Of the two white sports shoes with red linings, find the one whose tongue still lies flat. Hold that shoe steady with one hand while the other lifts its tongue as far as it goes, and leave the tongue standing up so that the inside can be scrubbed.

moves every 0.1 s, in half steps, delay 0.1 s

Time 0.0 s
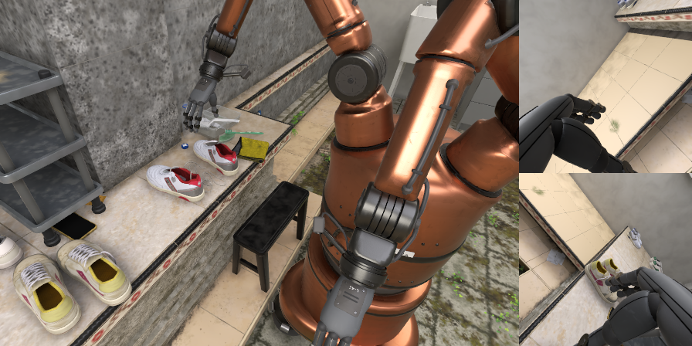C538 R467602435501600500451501413081t513490603i518589604m503590605r489590602e514492442 L531617301500600500549500587080t513510603i518411604m503411605r489410602e572508355

hold
R500510502502500504500 L504492506502504498500
R500530504506500512500 L508484514504512496500
R502550506510500520500 L514474522506520496500
R502564508514500526500 L518466526508524494500
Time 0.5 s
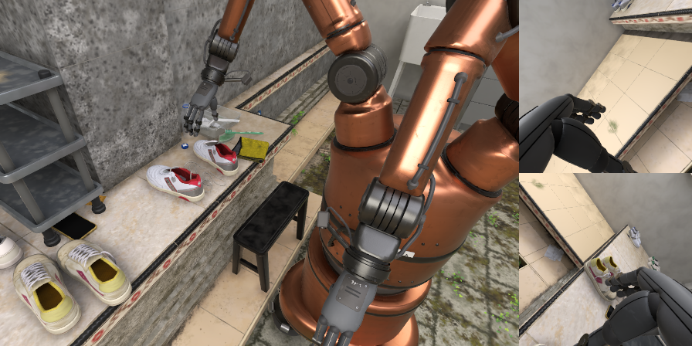C538 R466607436495600503451500413081t513490603i518589604m503590605r489590602e513494443 L532615303502600502554497584080t513510603i518411604m503411605r489410602e574506355

R504572510516500530500 L518462528508528492500
R504574512516500530500 L516462530508530490500
R502574512516500530500 L514464528508528488500
R502574512518500532500 L512466526508528488500
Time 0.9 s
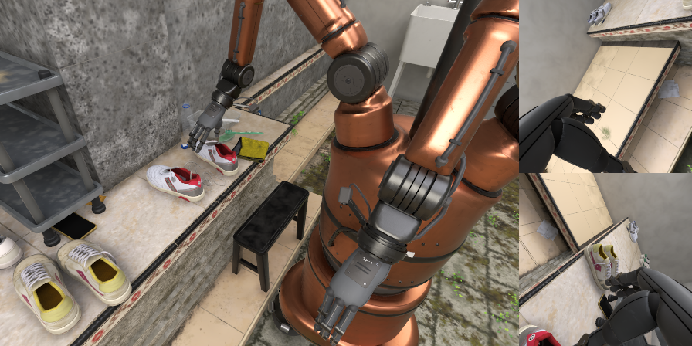C538 R467622438474596514451499413081t513490603i518589604m503590605r489590602e506502449 L536607310509599506570489570080t513510603i518411604m503411605r489410602e583497352

R500576512518500532500 L512466524508528490500
R500576512518500530500 L510466524506528490500
R502576512518500530500 L508468522506528488500
R502576512518500530500e466612528 L504470522506528488500
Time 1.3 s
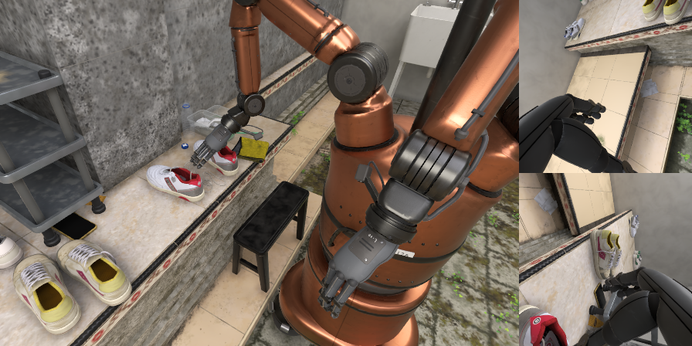C538 R466639441454585525451500413081t513490603i518589604m503590605r489590602e496520456 L539600315519598508582480553080t513510603i518411604m503411605r489410602e590492353

R502568512516500528500 L502474518504526488500
R502554510514500522500 L502478514502522490500
R502534504508500514500 L502486510502514494500
hold
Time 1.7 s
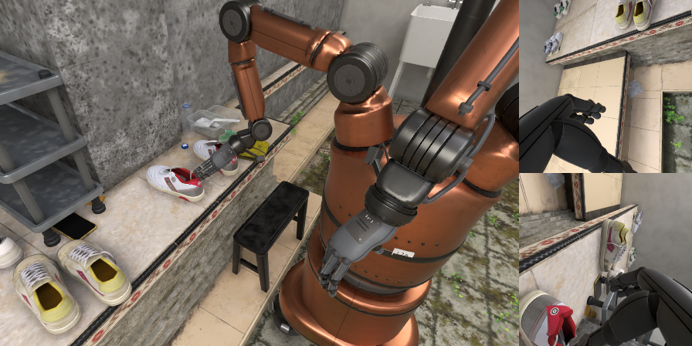C538 R466652443439572534451500413081t513490603i518589604m503590605r489590602e490541461 L540595319528596506588472537080t513510603i518411604m503411605r489410602e594489354

R500502500502500502500
hold
hold
R494508502502498504500
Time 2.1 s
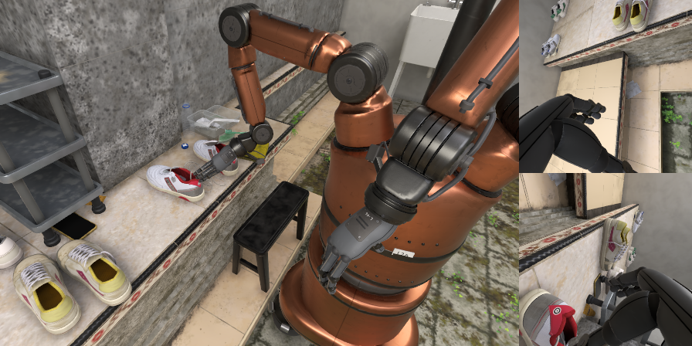C538 R466653443438571535451500413081t513490603i518589604m503590605r489590602e490545461 L540595319529596506589471536080t513510603i518411604m503411605r489410602e594489354

R486524506504498512500
R478542510508498518500
R470556514512498524500
R466562516514498526500
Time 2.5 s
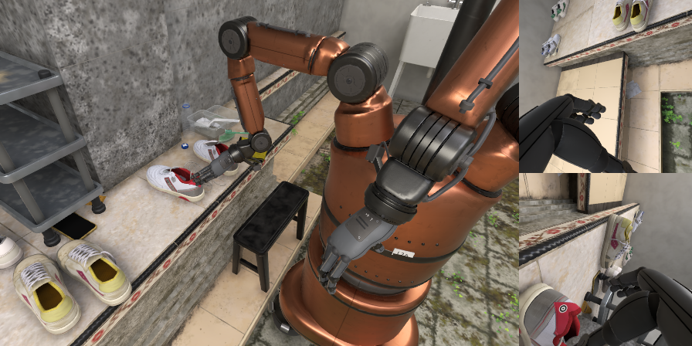C538 R462660445431562537453500412081t513490603i518589604m503590605r489590602e489553462 L540595319529596506589471536080t513510603i518411604m503411605r489410602e594489354

R466560516514498524500e510588502
R466552516510498520500
R466544518508500514500
R464536518506500508500
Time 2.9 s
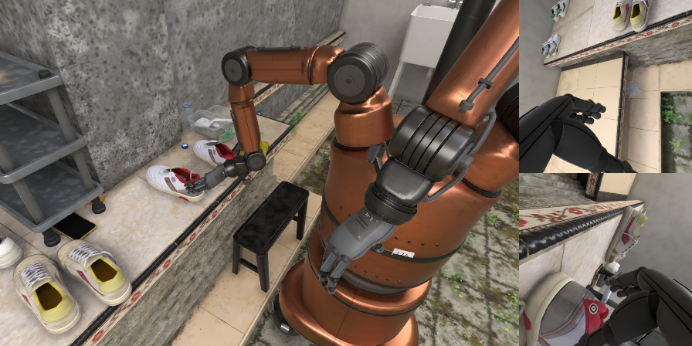C538 R454672449421547540454500411081t513490603i518589604m503590605r489590602e491571462 L540595319529596506589471536080t513510603i518411604m503411605r489410602e594489354

R464528518502500504500
R470520516
R476516514
R484510508
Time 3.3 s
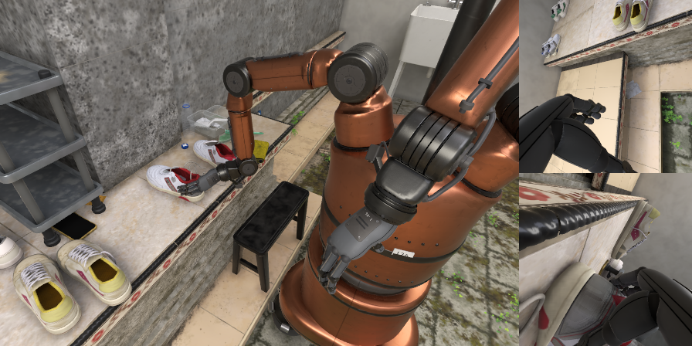C538 R447677453420544541454500411081t513490603i518589604m503590605r489590602e492579460 L540595319529596506589471536080t513510603i518411604m503411605r489410602e594489354

hold
hold
hold
R494502504i500495501m500495500r500495500
R490504506
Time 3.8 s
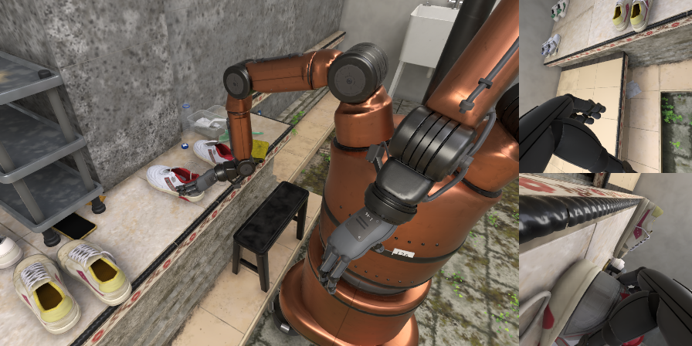C538 R445678453420544541454500411081t513489603i518589604m503589605r489590602e492580459 L540595319529596506589471536080t513510603i518411604m503411605r489410602e594489354

R492504504i500494501m500495500r500495500
R494502502i500495500m500495500r500495500
Ri500495500m500495500r500495500
R498500500i500496500m500495500r500495500
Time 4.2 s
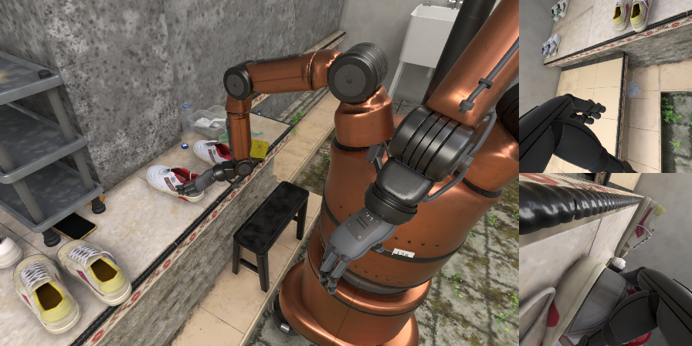C538 R444679454420544541454500411080t513489603i518581606m503583605r490582602e492581459 L540595319529596506589471536080t513510603i518411604m503411605r489410602e594489354

Ri500496500m500495500r500495500
Ri500496500m500495500r500495500
Ri500496500m500495500r500495500 Li501493497m500506500r500505500
Ri500501500m500495500r500495500 Li502492497m500517501r500512502
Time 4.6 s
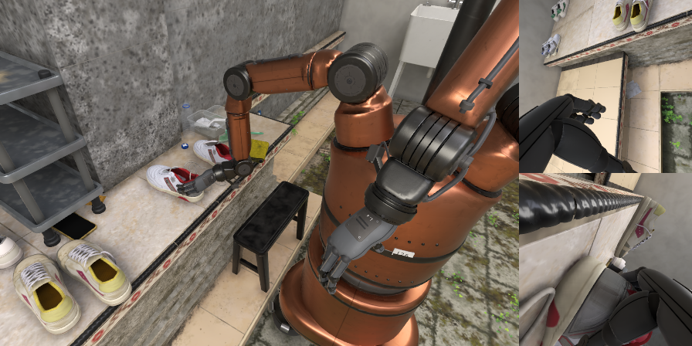C538 R444679454420544541454500411075t513489603i518577605m503576605r490576602e492581459 L540595319529596506589471536080t513510603i518411604m503411605r489410602e594489354

Rm500495500r500495500 Lr499517502
Rt500509502i500495500m500498500 Li502494497m499512502r497517501
Rt500525504i500486500m500494499 Li501493496m500516498r498516500
Rt501539502i500478498m500489498r500495500 Li501493495m500516497r500516498
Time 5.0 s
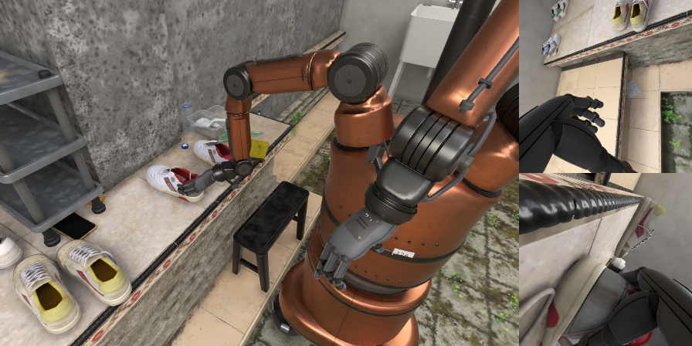C538 R444679454420544541454500411070t513492604i518576605m503575605r490572602e492581459 L540595319529596506589471536080t513510603i520402600m503428607r488429604e594489354

Rt501539500i499476498m500487498r500493499 Li500493495m501516496r501516497
Rt501537498i499472496m500482497r500492499 Li501491493m501515494r502515496
Li501488491m501514494r502514495
Li501490492m500513493r502514494
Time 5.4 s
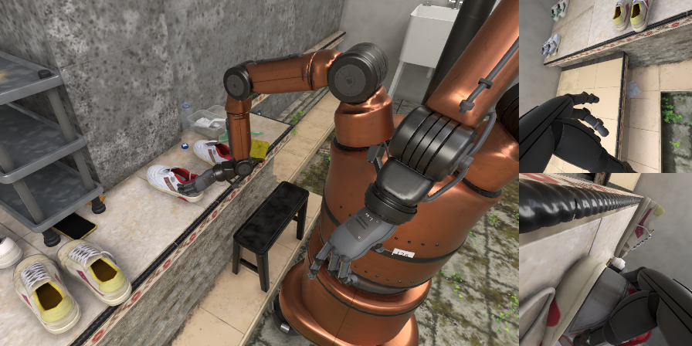C538 R444679454420544541455500411062t513501606i517576605m503574605r489572602e492581459 L540595319529596506589471536077t513511603i521392593m504449601r489448600e594489354

Rt501535498 Lm500512492r502513493
Lm500512491r502512492
Li500499499m500511490r501511491
R500498500 L500498500m500510490r502510490
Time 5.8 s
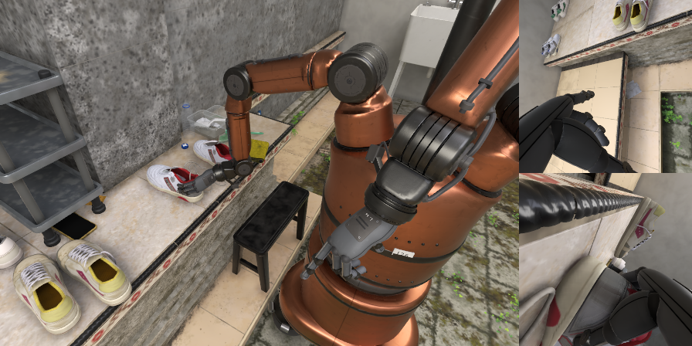C538 R444679454420544541455500411062t513501606i517576605m503574605r489572602e492581459 L540595319529596506589471536073t513511603i522384587m504465591r491465591e594489354

R502486500 L500492506500508496500m500509489r501510490
R506468498502502504500t500535498r501492499 L500484512502518492500m500507488r501508489
R510452496502500506500 L498476516502526490500m500505489r501507489
R510442494502500506500t496535498i500471496r501492500 L496474518500530488500m500503492r501505490
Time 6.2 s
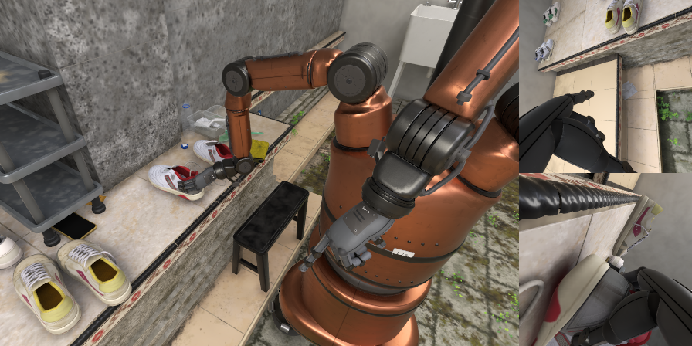C538 R445675454420543542454500411062t516500606i517576605m503574606r489571602e491578460 L540592321533594504590467528068t513511603i522383586m504475577r493477578e595489354

R510438494504500506500 L494474520500534486500m500501493r500503491
R512438494504500508500e496454508 L492474520500534484500m500499495r500501493
R512440494504500508500t494535498e498456508 L492480516500528486500m500499496r500500495
R510442494504500506500e500458508 L492486512498520490500m500498496r500499495
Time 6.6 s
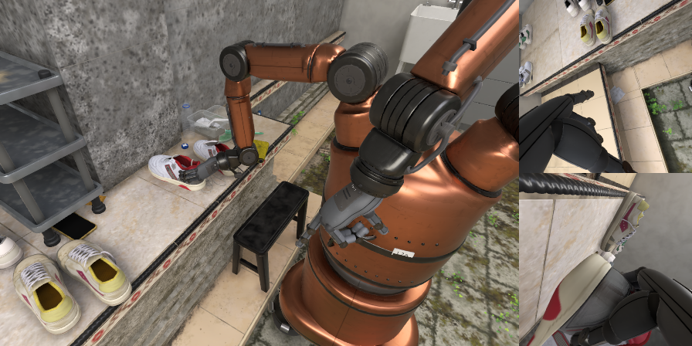C538 R447662453418538543454500411062t516500606i517575605m503573606r489570603e490567461 L538586324543590495590458506068t513511603i522383586m504476568r493480567e595488356

R508448494502500506500t493535498 L496492506500510496500m500498496r500499496
R508460496502500506500 L498496502500504500500m500498496r500498496
R504478498 Lm500498496r500498496
R502492500 Lm500498496r500498496
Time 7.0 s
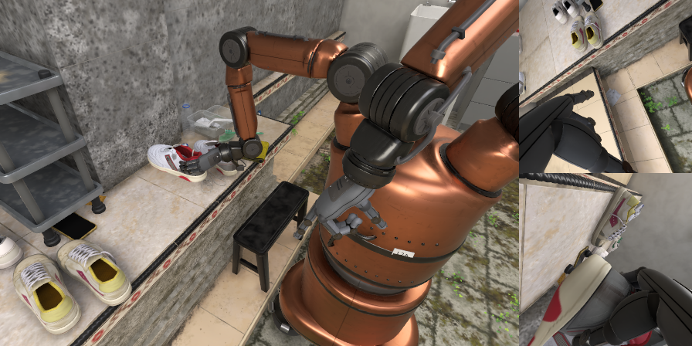C538 R449652452417535543454500411062t513500606i517575605m503573606r489571603e490559462 L537585326545589491589455500069t513511603i522383586m504474563r493478562e594488356

Lm500497496r500498496
Rt495534498i500472496m501484497 L502500500m500497497r500498496
R502496498502498502500 L502498500500502498500m500497497r499498496
R508490484502490502500 L498494504500508496500m500497497r499497497
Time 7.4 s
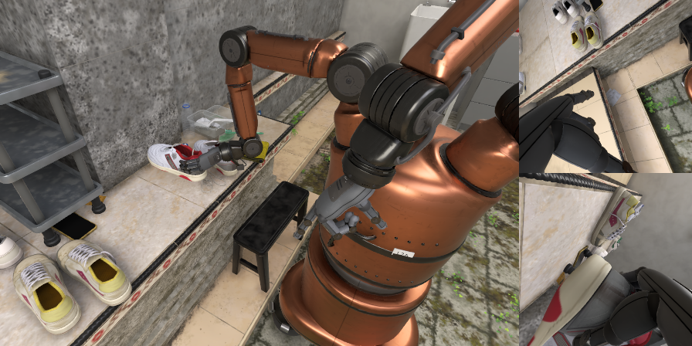C538 R449652452417535543454500411062t512500606i517575605m503573606r489571603e490558462 L538585326545589491589455500071t513511603i522383586m504471558r493476557e594488356

R518482468500482502500 L492490510498514494500m500497497r499497497
R525474454500474500500 L488488514496522492500m500497497r500497497
R531470444502470500500 L484484516496528488500r500497497
R533466440502466500500 L480484516496530488500r500497497
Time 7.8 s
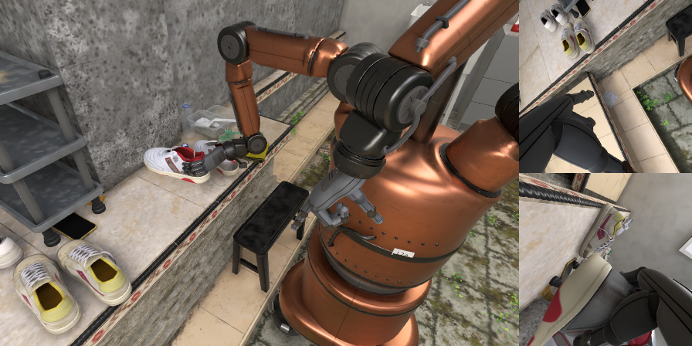C538 R453648443411535530468500405062t512500606i518575605m503573606r489571603e489555461 L536583328548586483586450489073t513511603i522383586m504467554r492472552e593489357

R531466438502466500500 L478486518494530488500r500497497
R531466440502466500500 L478486518492530488500
R533468440500466500500 L478488518492532488500
R533470440500466500500 L476490520492530490500
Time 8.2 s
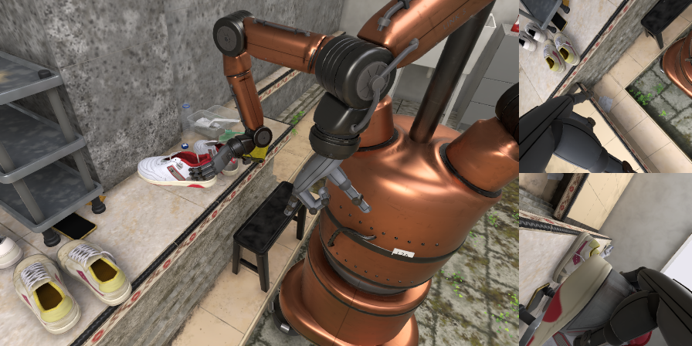C538 R460641430407535507493501400062t512500606i518575605m503573606r489571603e487549456 L531580331550580468577442473073t513511603i522383586m504466554r492469549e589491360

R531470440500466500500 L474490520492530490500
R531472440502466500500e496472482 L472492518492530490500e476514522
R529474440502466500500 L470494518490530490500
R529474440500466500500 L470494520490530492500
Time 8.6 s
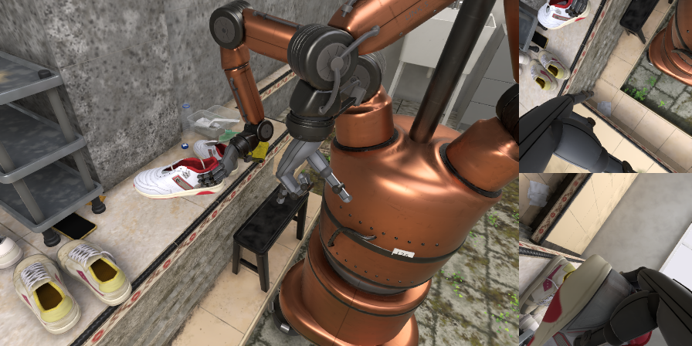C538 R467635416408536483519502402062t512500606i518575605m503573606r489571603e485542452 L525578335547574452564434461073t513511603i522383586m504466554r492469549e584493364

R531476440500466500500 L470496522490530492500
R531476438500464500500 L470498522488530494500
R529478440500464500500 L468500522488530494500
R529478440500466500500 L466500522488530494500
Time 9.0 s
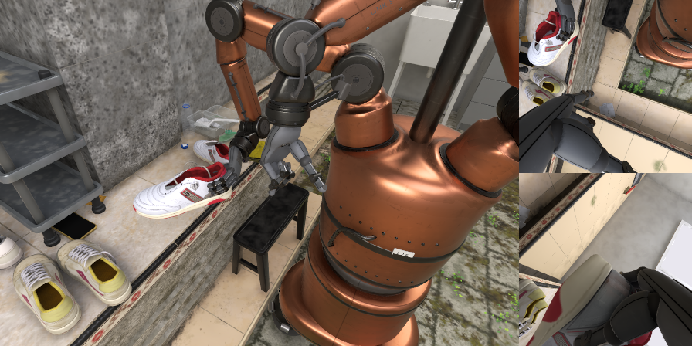C538 R474630401416537460544502410062t512500606i518575605m503573606r489571603e484537446 L518577339537567436550427453073t513511603i522383586m504466554r492469549e579496368

R531480438500466500500 L468502522488530496500
R529480438500466500500t497533498 L468504524488532496500
R529480438500466500500 L466504524486532496500
R529480438500466500500 L466506522486530498500
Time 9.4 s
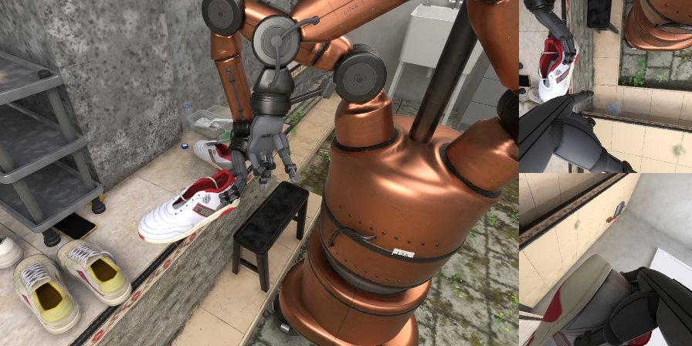C538 R481626387429538440565501424062t512500605i518575605m503573606r489571603e483531438 L510577343523559423536421450073t513511603i522383586m504466554r492469549e575500373

R529482438500466498500 L466506524486530500500
R529482438500466500500 L466508524488530500500
R527480440500468500500 L466508524488530500500
R523484450500472500500 L466510524486530500500
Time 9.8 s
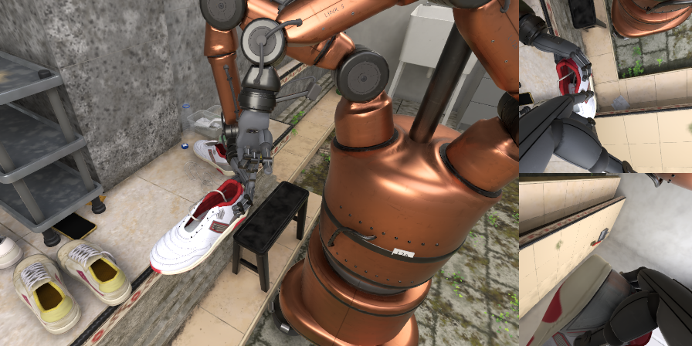C538 R488622373447539424582501443062t512500605i518575606m504573606r489571603e483527429 L501579348505551414524416451073t513511603i522383586m504466554r492469549e572503378

R520488462500478500500t498533499i500472495 L468512522486530500500
R512492478498488500500 L470512520488526502500
L478508516492520502500
L490504510
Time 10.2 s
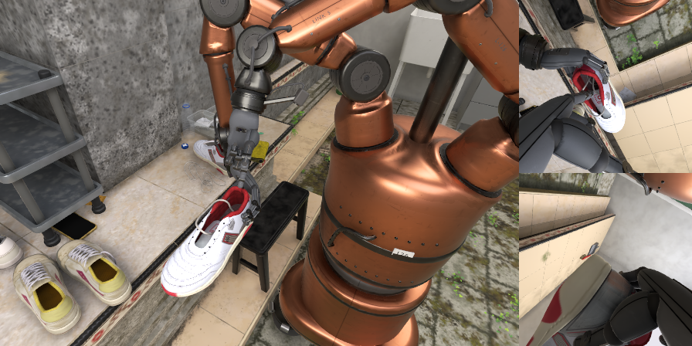C538 R491620366458539418589500454062t512499605i518574605m504573606r490570603e483524423 L494581353487543411515412455073t513511603i522383586m504466554r492469549e570506383

hold
L500498500
Rt499533499
L500502502498502502500
L500516506496506504500
